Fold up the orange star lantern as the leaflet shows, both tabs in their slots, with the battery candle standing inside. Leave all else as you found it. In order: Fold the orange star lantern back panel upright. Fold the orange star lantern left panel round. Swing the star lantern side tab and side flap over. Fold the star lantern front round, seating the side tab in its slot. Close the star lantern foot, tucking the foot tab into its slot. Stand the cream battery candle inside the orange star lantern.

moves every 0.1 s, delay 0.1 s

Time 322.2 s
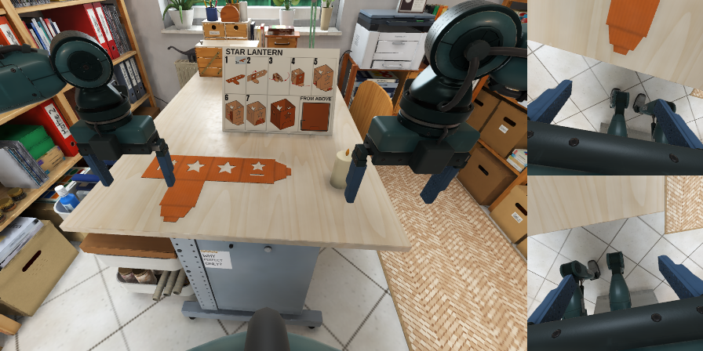C541 R549568314500600500600500499110e616525282 L442578333501600500600499500110e384534285

hold
R500497500 L500498500
R500491500e500491500 L500491500e500491500
R500483500e500482500 L500483500e500482500
R500477500e500477500 L500476500e500477500
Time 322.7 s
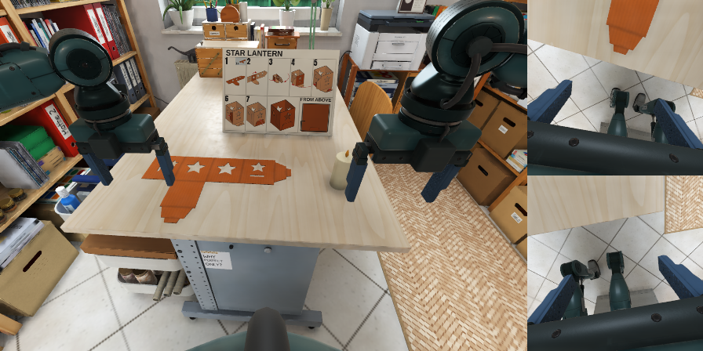C542 R549568314500600500600500499110e616526282 L442577333501600500600499500110e384535285

R500474500e499477500 L500473500e500477500
R500476500e499479500 L500476500e500479500
R500481500e500481500 L500481500e500481500
R500482500e500481500 L500483500e500481500
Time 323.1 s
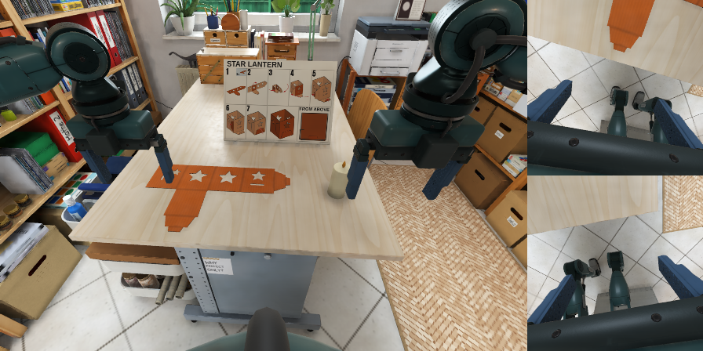C541 R549566314500600500600500499110e616525282 L442576333501600500600499499110e385534285

R500482500e500481500 L500482500e500481500
R500484500e500482500 L500484500e500482500
R500491500e501487500 L500491500e499487500
hold
